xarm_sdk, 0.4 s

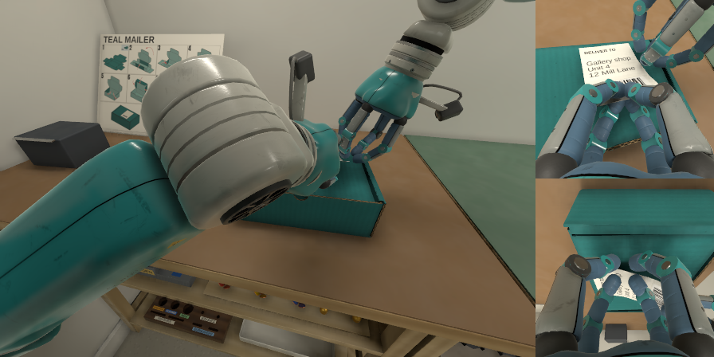R 502 -51 98, -1 32 -95, -73 64 22, 17, tips 0 -15 123, 15 0 123, 0 15 123, -15 0 123. L 439 4 109, 84 -29 -46, 17 -66 73, 0, tips 0 7 123, 6 0 123, 0 -7 122, -6 0 123. Base. Head 13 34. Camera 163 19 258, 81 18 -56, 22 -98 0
right.set_servo_cartesian([502.4, -51.1, 98.3, 166.8, 13.0, -134.3])
right.set_gripper_position(111)
right.move_thumb(0.0, -15.4, 123.3)
right.move_index(14.8, 0.0, 123.2)
right.move_middle(0.0, 14.6, 122.9)
right.move_ring(-14.7, 0.0, 123.3)
left.set_servo_cartesian([439.4, 3.6, 109.2, 121.9, -30.3, 53.8])
left.set_gripper_position(2)
left.move_thumb(0.0, 6.7, 122.5)
left.move_index(6.2, 0.0, 122.5)
left.move_middle(0.0, -7.0, 122.1)
left.move_ring(-6.1, 0.0, 122.7)
base.move(0.0, 0.0, 0.0)
head.move(12.6, 34.3)

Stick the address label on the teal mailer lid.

right.set_servo_cartesian([512.2, -32.7, 103.6, 174.4, 5.5, -133.0])
right.move_thumb(0.0, -14.9, 123.0)
right.move_index(14.7, 0.0, 122.9)
right.move_middle(0.0, 14.2, 122.5)
right.move_ring(-14.3, 0.0, 122.7)
left.set_servo_cartesian([435.1, 3.5, 94.6, 122.0, -30.3, 53.8])
left.set_gripper_position(0)
left.move_thumb(0.0, -2.7, 116.8)
left.move_index(-7.0, 0.0, 114.5)
left.move_middle(0.0, 5.1, 115.1)
left.move_ring(7.3, 0.0, 114.5)
base.move(0.1, 0.0, 0.0)
